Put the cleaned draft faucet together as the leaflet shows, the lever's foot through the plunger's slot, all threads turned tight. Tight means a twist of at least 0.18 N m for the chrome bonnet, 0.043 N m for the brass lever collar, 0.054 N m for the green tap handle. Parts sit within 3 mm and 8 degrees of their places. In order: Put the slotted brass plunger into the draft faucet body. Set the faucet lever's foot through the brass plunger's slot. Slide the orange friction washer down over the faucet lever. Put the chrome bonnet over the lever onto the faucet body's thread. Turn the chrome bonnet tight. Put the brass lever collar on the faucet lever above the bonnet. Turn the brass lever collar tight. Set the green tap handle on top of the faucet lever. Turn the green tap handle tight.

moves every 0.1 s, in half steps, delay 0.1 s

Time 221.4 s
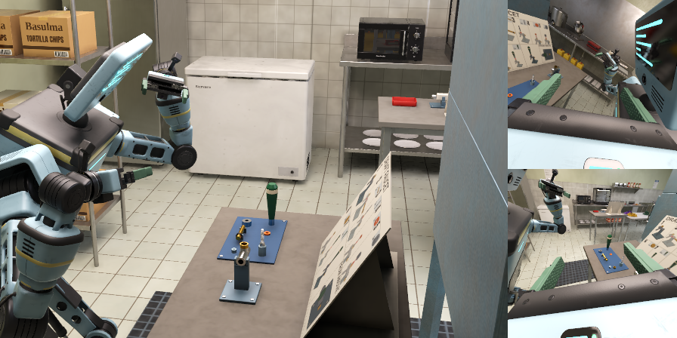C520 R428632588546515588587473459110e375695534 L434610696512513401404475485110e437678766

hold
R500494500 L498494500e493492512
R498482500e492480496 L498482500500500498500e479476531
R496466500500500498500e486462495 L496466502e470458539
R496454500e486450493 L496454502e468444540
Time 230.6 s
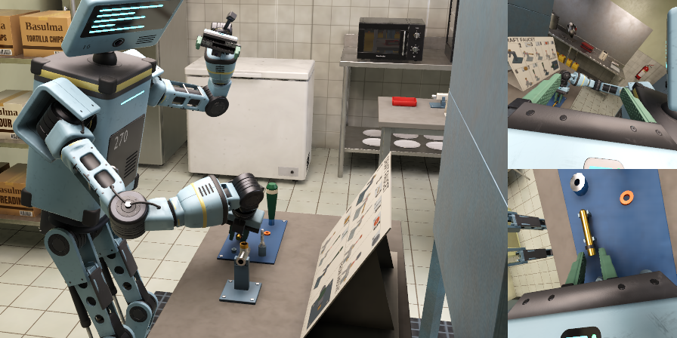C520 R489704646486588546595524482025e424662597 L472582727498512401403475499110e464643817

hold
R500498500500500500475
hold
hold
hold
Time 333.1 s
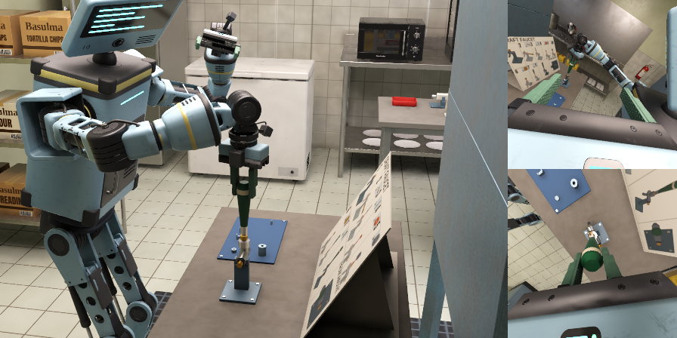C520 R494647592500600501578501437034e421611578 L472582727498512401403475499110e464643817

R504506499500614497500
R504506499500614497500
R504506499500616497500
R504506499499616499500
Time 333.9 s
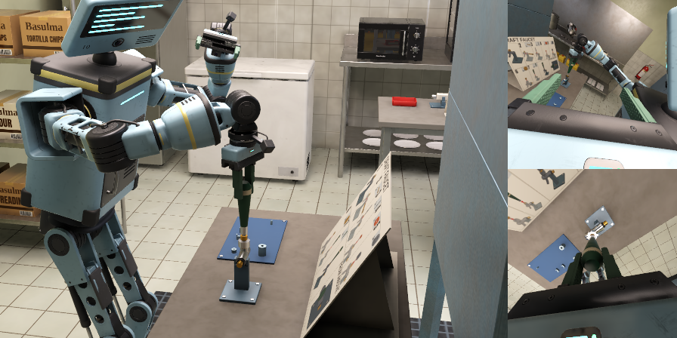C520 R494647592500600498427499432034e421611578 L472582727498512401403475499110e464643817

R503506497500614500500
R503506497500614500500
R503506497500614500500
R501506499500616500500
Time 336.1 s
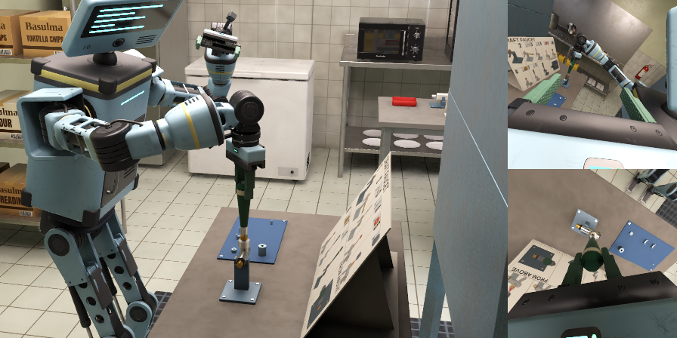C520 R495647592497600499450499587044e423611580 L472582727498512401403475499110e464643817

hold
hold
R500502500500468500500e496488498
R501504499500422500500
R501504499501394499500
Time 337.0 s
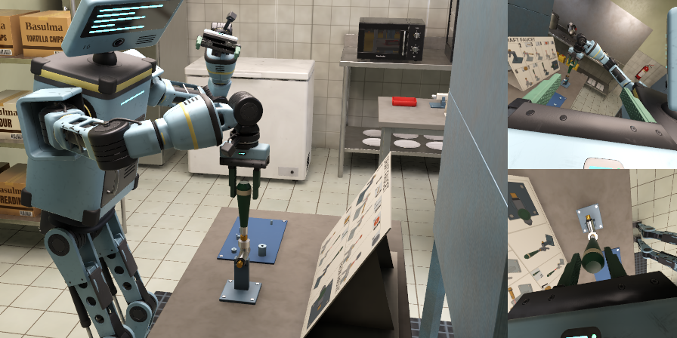C520 R495648592499600498401498489044e421610579 L472582727498512401403475499110e464643817

R500500500500384500500
R500498500500384500500
R500500500500382500500
R500500500500382500500
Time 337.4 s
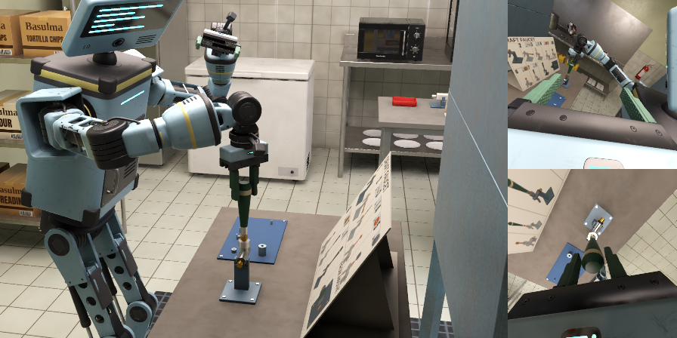C520 R495648592500600499446499416044e421610578 L472582727498512401403475499110e464643817

R500502500500384500500
R500500500500382500500
R500500500499384501500
R500500500499384501500
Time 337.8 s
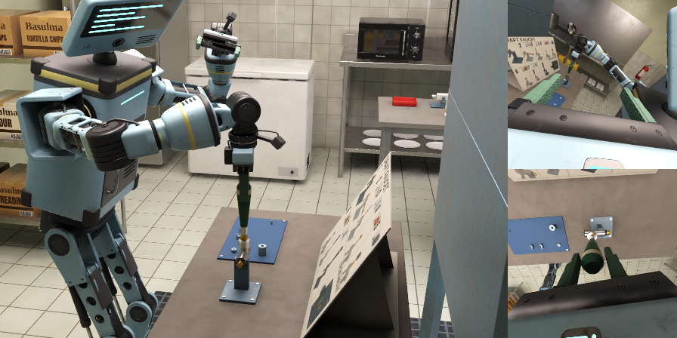C520 R495648592500600500520500402044e421610578 L472582727498512401403475499110e464643817

R500500500500382500500
R500500500500382500500
R499500499499382501500e500494500
R500500500499384501500
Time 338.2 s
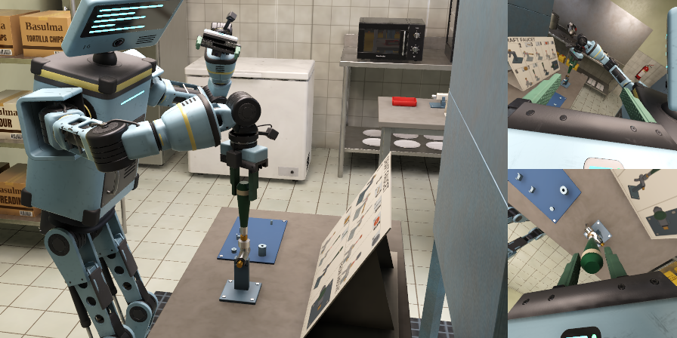C520 R495648592499600500593501464044e421610578 L472582727498512401403475499110e464643817

R500500500500384500500
R500500500500382500500
R499500499499384501500
R500500500497384500500
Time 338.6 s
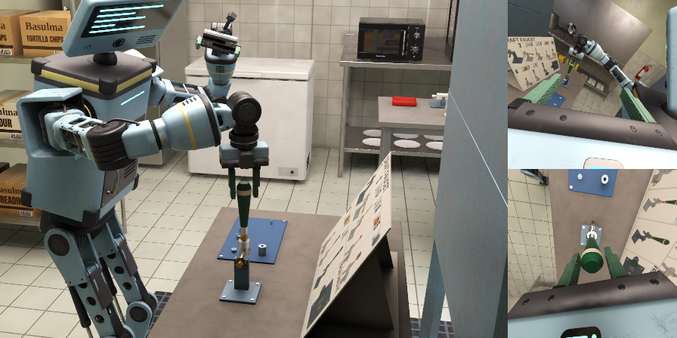C520 R495648591499600500592501539044e421610578 L472582727498512401403475499110e464643817

R500500500500382500500
R500500500500382500500
R500500500500382500500
R500500500500414500500
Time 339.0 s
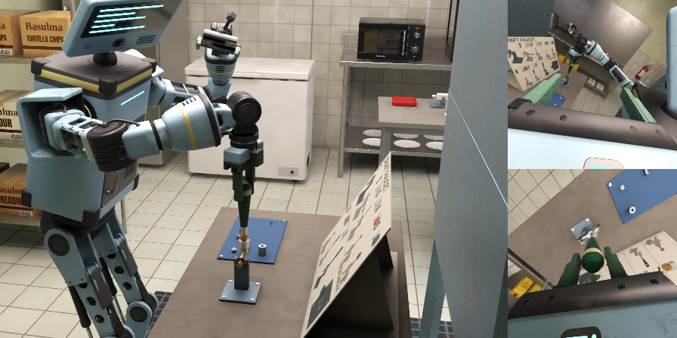C520 R494648591499600500517500599044e421611578 L472582727498512401403475499110e464643817

R500500500500462500500e497492500
hold
hold
R500502500500500500500
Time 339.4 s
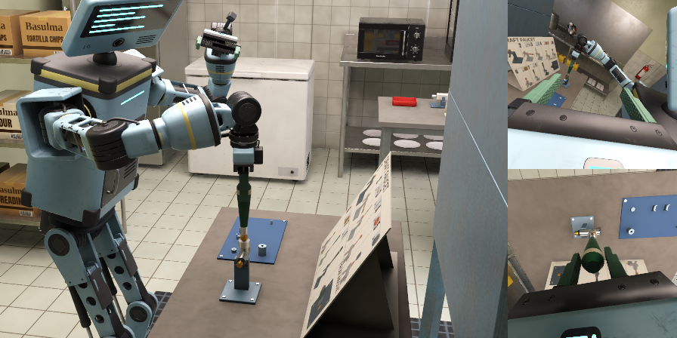C520 R494648592499600500500500600044e421610578 L472582727498512401403475499110e464643817

hold
R501500499500500500460
R499500499500500500460
R500500500500500500460
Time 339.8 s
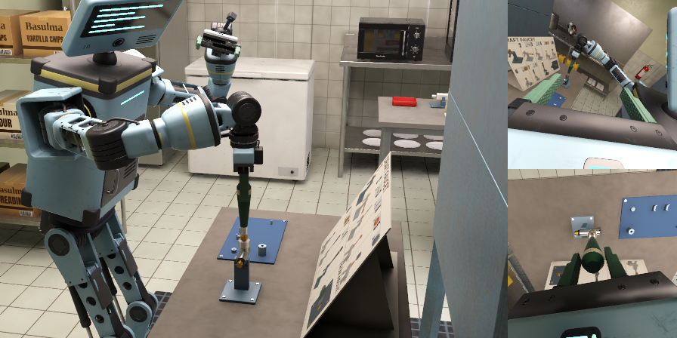C520 R495648591499600500500500600035e421610578 L472582727498512401403475499110e464643817

hold
R499500499500512500500
R499500499500554500500
R499502499500596500500
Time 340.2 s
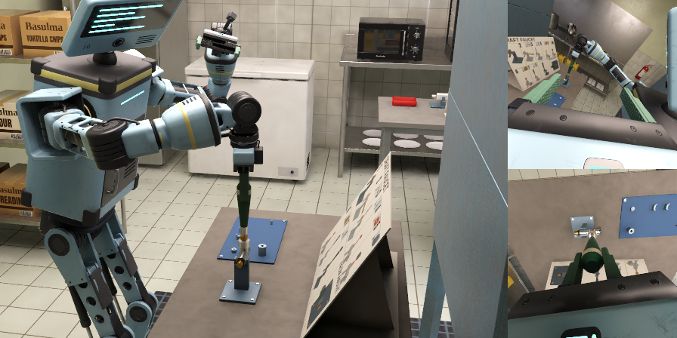C520 R495648592500600500509500600034e421610578 L472582727498512401403475499110e464643817

R499502499500614500500
R500502500500616500500
R500502500500616500500
R500500500500618500500
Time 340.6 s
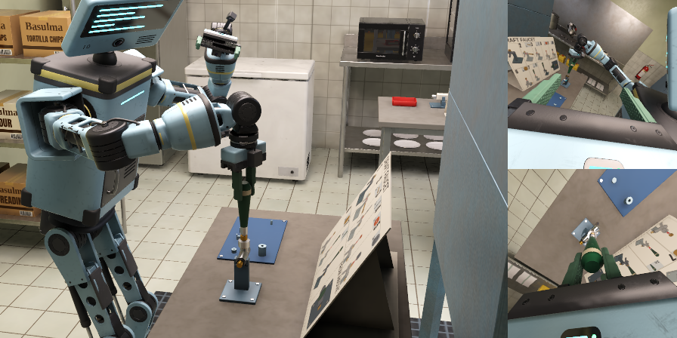C520 R495648591499600499580501560034e421610578 L472582727498512401403475499110e464643817

R500500500500618500500
R501500501500616500500
R501500501501616499500e500494500
R501500501501616499500
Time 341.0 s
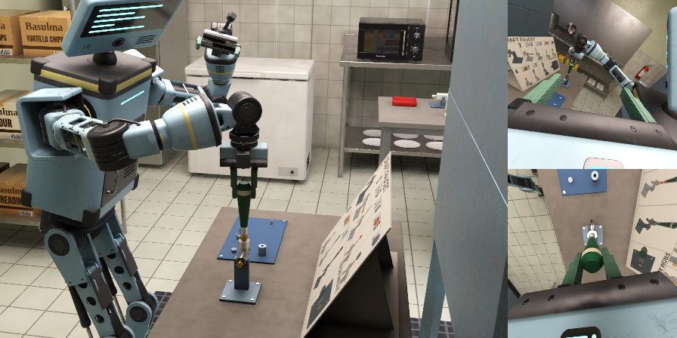C520 R494648591498600499594501465034e421610579 L472582727498512401403475499110e464643817

R501500501501616499500
R504500502501616499500
R504500502500618497500
R503500500500616497500
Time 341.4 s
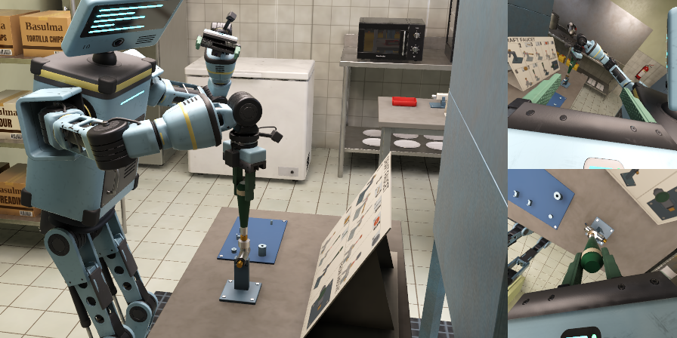C520 R494648592498600500543501410034e421610579 L472582727498512401403475499110e464643817

R504500499500616497500
R504500499500616497500
R504500499500618497500
R504500499499618499500e499494499
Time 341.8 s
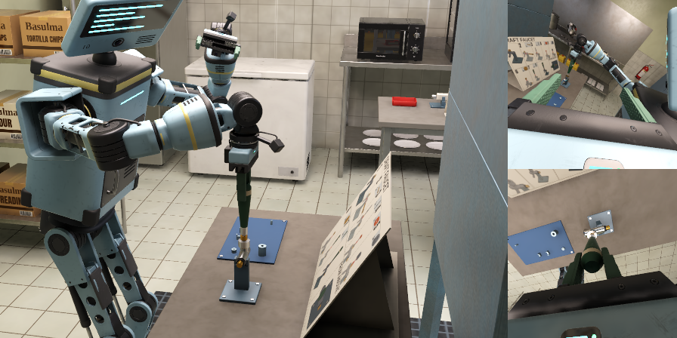C520 R494648592498600500457499410034e421611579 L472582727498512401403475499110e464643817

R504500499499616499500
R503500497499616499500
R503500497499618499500
R502500496499618499500
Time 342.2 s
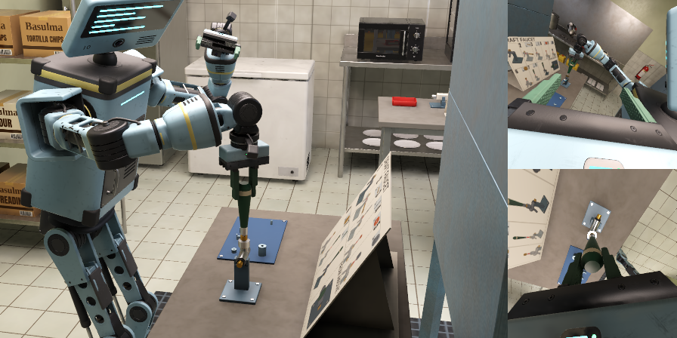C520 R494648592498600501403498476034e421610579 L472582727498512401403475499110e464643817

R502500496499616499500
R502500496499616499500
R502500496499618499500e496494498
R502500496499606499500
